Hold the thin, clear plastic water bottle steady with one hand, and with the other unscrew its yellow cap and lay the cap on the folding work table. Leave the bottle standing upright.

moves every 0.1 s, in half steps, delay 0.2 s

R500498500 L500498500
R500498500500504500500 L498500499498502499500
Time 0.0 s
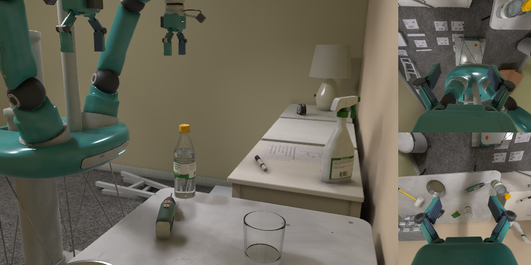C514 R436505454500600500538500593096e375462490 L479510559500600500462500407096e434460615

R500498500500512500500 L497506495494504498500
R499498502500526500500 L496516491489508495500
R498496501500538500500 L493526486483512493500
R498496499500546500500 L491534479478516490500
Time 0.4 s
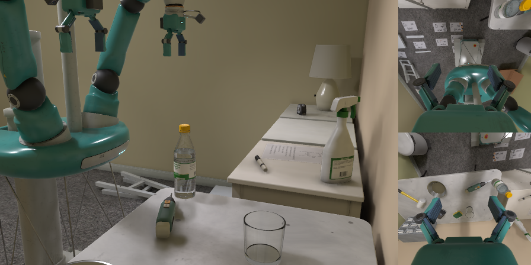C514 R436505454500600500547500588096e375462490 L479512558501600496459497409096e433460617

R500498500500552500500 L491542473474518489500
R500498500500554500500 L491548471470518488500
R500498500500554500500 L492552469469516486500
R500498500500554500500 L490552466469514484500
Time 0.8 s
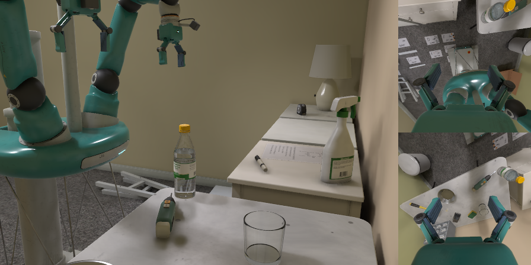C514 R436505454500600500576500565096e375462490 L477522553507597477447484416096e430459623

R500498500500554500500 L488552466471514484500
R500498500500554500500 L490552466471512484500
R499498502500554500500 L492554467473510485500
R499498502500552500500 L493552465475508483500
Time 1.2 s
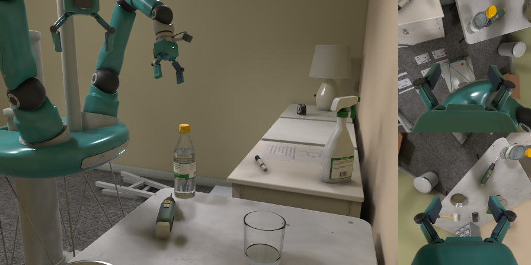C514 R436505454500600500595500530096e375462490 L475533545515589456437474427096e428458627

R500496500500552500500 L493552465478508482500
R500498500500554500500 L493552465480508482500
R500498500500554500500 L495554464480506482500
R500498500500554500500 L496554462482504481500
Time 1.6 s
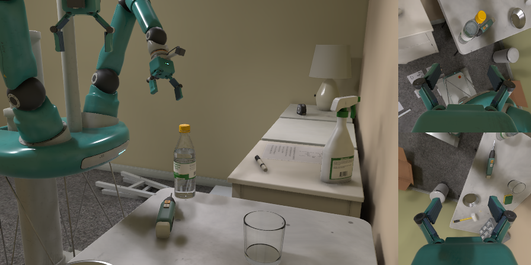C514 R436505454500600500600500491096e375462490 L473545538522578441429471435096e431459624

R498498499500554500500 L497552464485504479500
R498498499500554500500 L498550462487504478500
R500498500500554500500 L500550461488502476500
R500498500500554500500 L504548462488500474500
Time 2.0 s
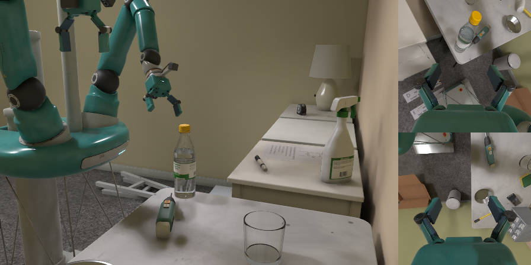C514 R436505454500600500588500453096e375462490 L473557530531567432423475441096e440463613

R500498500500554500500 L506546460491500473500
R500496500500552500500 L508542461491500471500
R500496500500552500500 L510536461491500471500
R500498500500548500500 L513528468493498473500
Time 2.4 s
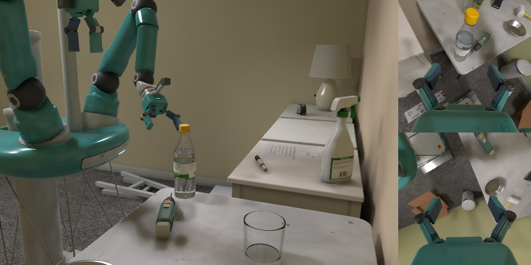C514 R436505454500600500563500422096e375462490 L474568521542555428419487443096e450471595

R499498502500544500500 L513520473493496478500
R498498501500534500500 L512512478494496482500
R498498501500524500500 L508506486495498486500
R500498500500512500500 L506502493
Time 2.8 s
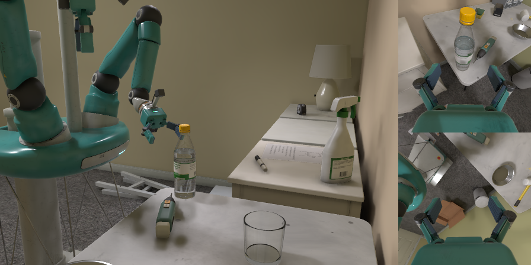C514 R436505454500600500535500406096e375462490 L477573515552543426419498441096e454480582

R500496500500504500500
hold
hold
hold
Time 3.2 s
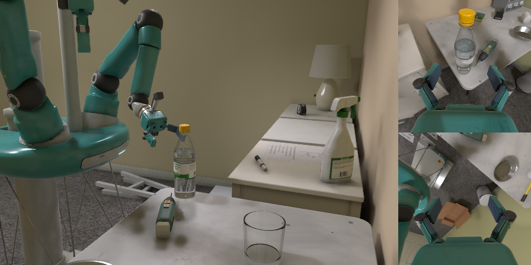C514 R436505454500600500530500404096e375462490 L477574514554541426419500441096e455482581

hold
hold
R499496502 L498494499
hold
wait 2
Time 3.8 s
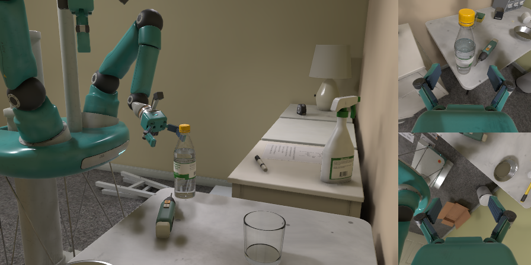C514 R436505454500600500530500405096e375462490 L477573514554541426419500441096e455482581

R510504509500500500460 L508504492
R522514518500500500460 L516512479
R539526531500500500460 L526520465
R555536543500500500465 L532524457
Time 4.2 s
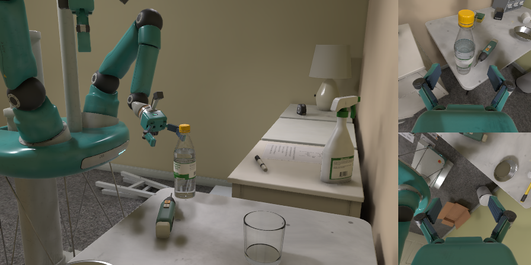C514 R437506456500600500530500405093e376462490 L478574513554541426419500441096e456483580

R565542552 L535524453
R570546558500502500500 L533524453
R572548558 L530522456
R572550558 L529520462501500498500
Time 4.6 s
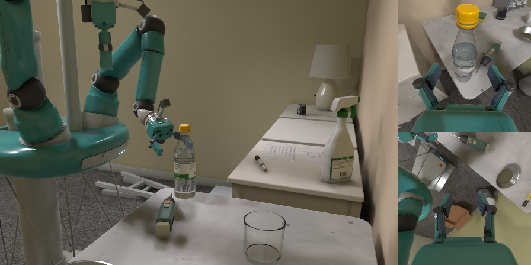C514 R449514465500600500530500404054e384463491 L485579504554541426419500441096e458490574

R570550558 L522512473
R570550558 L513508483500500500461
R570550558 L504502493
R568550557501502498500
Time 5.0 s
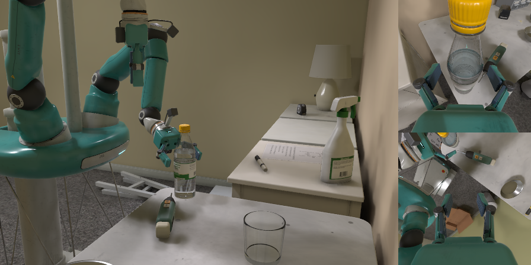C514 R465525477499600500529500404054e396467493 L491584496554541426419500441096e460495571

R568552555 L500496500
R565554552
R558552548
R549546542
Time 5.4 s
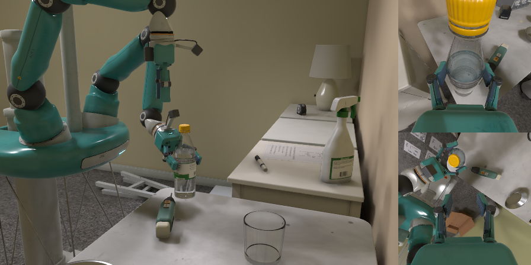C514 R479537489499600500528500404054e410473496 L491584496554541426419500441062e460496571

R534534528
R521522516
R509510506
R501502502
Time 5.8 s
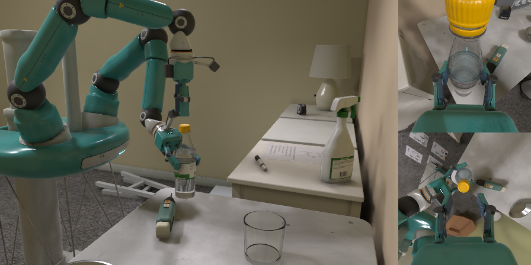C514 R489547497500600500528500404054e418478499 L491584496554541426419500441059e460496571

hold
hold
R498506499 L500498500500500500490
R500516500 L500498500500500500490
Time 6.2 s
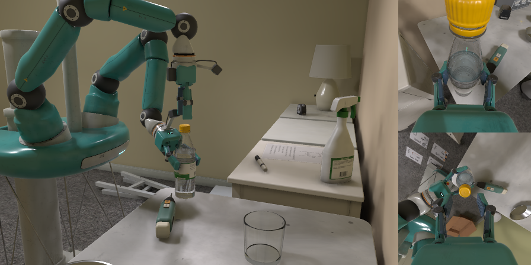C514 R490548498500600500528500404054e419478499 L491584496554541426419500441059e460496571

R501524498 L500498500500500500490
R501528498
R498524499
R498516499
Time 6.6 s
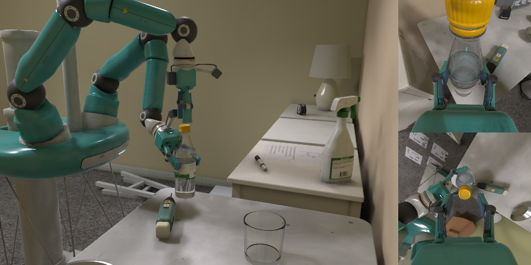C514 R490552497500600500528500404054e419479499 L491584496554541426419500441057e460496571

R500506500
hold
hold
R500498500500502500472
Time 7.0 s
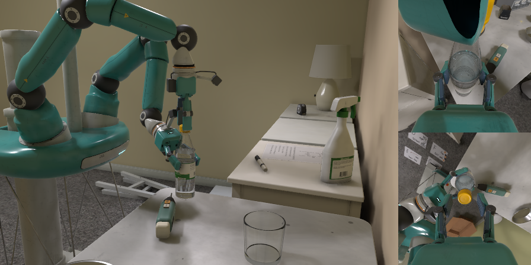C514 R490555497500600500528500404054e420479498 L491584496554541426419500441055e460496571

hold
R498498499500500500500
hold
hold
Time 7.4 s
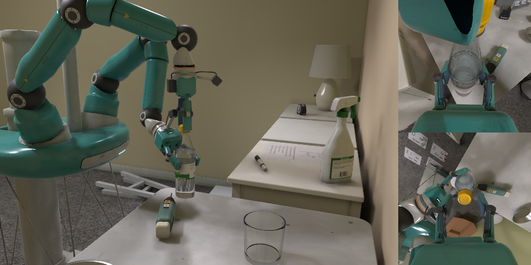C514 R490555497500600500527500404051e420479498 L491584496554541426419500441055e460496571

hold
hold
hold
R500496500500500500492
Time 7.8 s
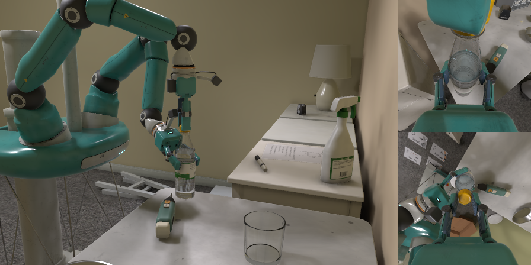C514 R489555497500600500528500404031e420479498 L491584496554541426419500441055e460496571

hold
hold
hold
hold
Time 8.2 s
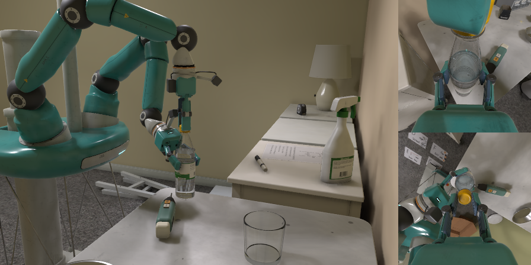C514 R490555497500600500528500404031e420479498 L491584496554541426419500441055e460496571

R500498500500490500500
R500496500500478500500
R500496500500460500500
R499496502500440500500
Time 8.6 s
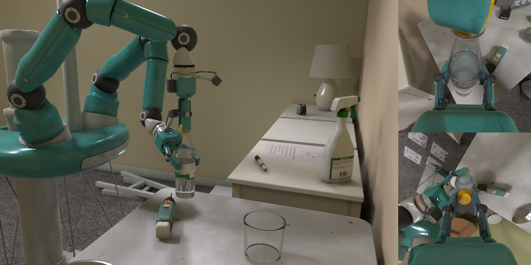C514 R490555497500600500530500405031e420479498 L491584496554541426419500441055e460496571

R499496502500416500500
R499496502500400500500
R500496500500392500500
R500496500502392501500 L500498500500500500506
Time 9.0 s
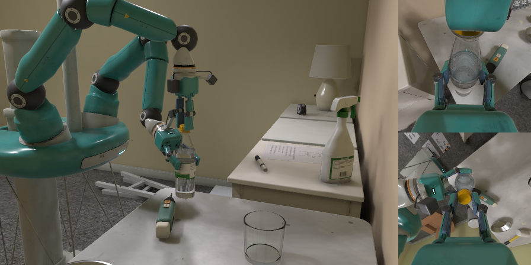C514 R490555497500600500574500433031e420479498 L491584496554540426419500441054e460496571

R498496501502392501500
R498496501500390500500
R498496501500390500500
R498498501500392500500
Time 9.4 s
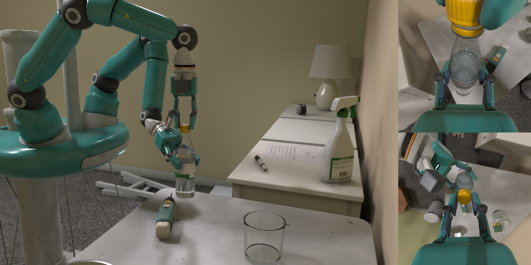C514 R490555497500600500600500506031e420479498 L491584496554541426419500441053e460496571

R498498499500392500500
R498498499499390502500
R498498499499390502500
R498498499499390502500
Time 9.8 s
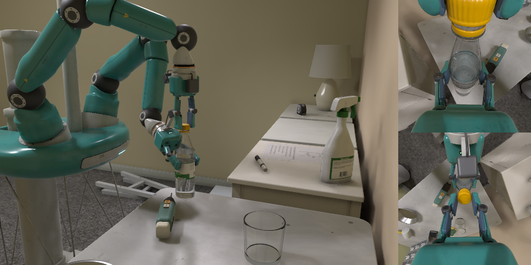C514 R490555497500600500572500569031e420479498 L491584496554541426419500441054e460496571

R498498499500390500500
R498498499500392500500
R498498499498392499500
R498498499498390499500
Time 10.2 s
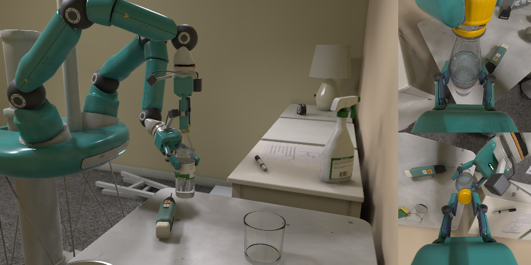C514 R490555497500600500500500600031e420479498 L491584496554541426419500441054e460495571

R498498499500390500500
R499498498500392500500
R499498498498392499500
R499498498498390499500
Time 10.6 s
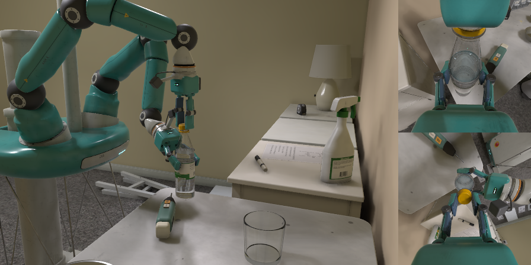C514 R490555497500600500421500562031e420479498 L491584495554541426419500441054e460496571

R499498498498390499500
R499498498500392500500
R501498498500392500500
R501498498501390498500
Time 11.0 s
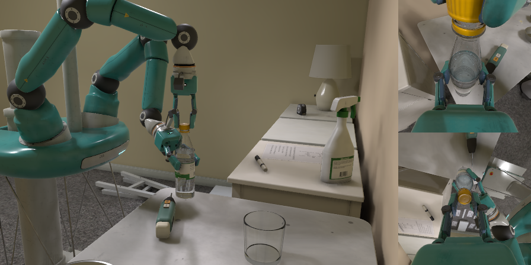C514 R490555497500600500400500496031e420479499 L491584495554541426419500441054e460496571

R500498500501390498500
R498498499500394500500
R500498500500412500500
R500498500500436500500
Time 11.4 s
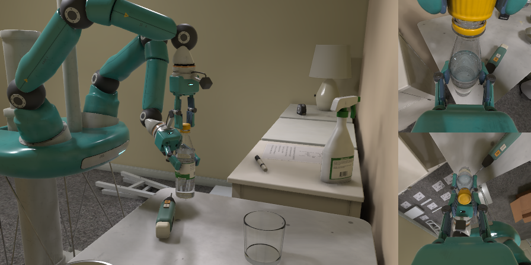C514 R490554497500600500433500426031e420479498 L491584495554541426419500441054e460496571

R500494500501466498500
R500490500501488498500
R500492500500498500500
hold
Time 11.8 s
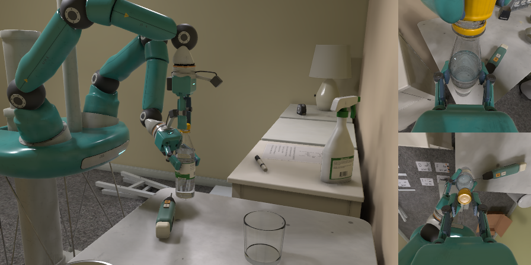C514 R490554497500600500477500403031e419479498 L491584496554540426419499441054e460496571

hold
hold
R499488502498500499500
R499478502
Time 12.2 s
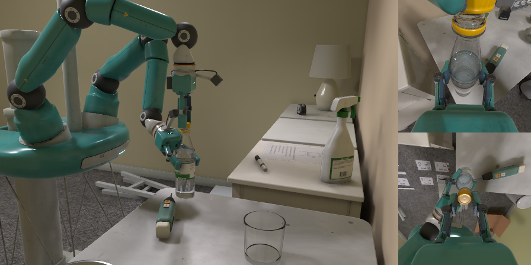C514 R490554497500600500477500403031e420479498 L491584496554540426419499441054e460496571

R500470500
R501470498
R510478486500506500500 L500498500
R522492473500512500500
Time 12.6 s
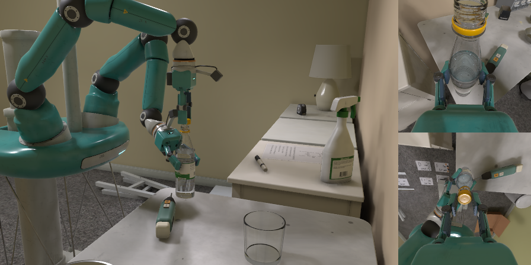C514 R490549497500600499477499403031e419478499 L491584496554540426419499441054e460496571

R537508452500520500500
R548524436500526500500
R548548436500530500500
R541570445498530499500
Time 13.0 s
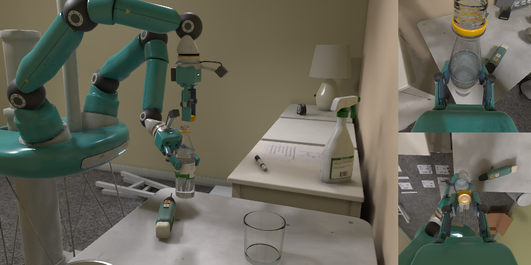C514 R496549489500600500466500406031e426487497 L491584496554540426419499441054e460496571

R532584457499532498500
R525590467499532498500 L500498500501500498500
R518594478498532499500
R513598483500530500500
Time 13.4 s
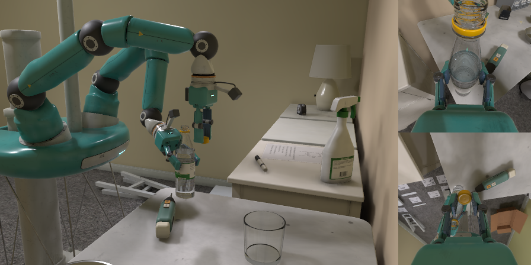C514 R504565478500600500446500416031e435501493 L491584496554541426419499441054e460496571

R509598488501530498500
R506594491499530498500
R503586495498528499500
R502576499500524500500
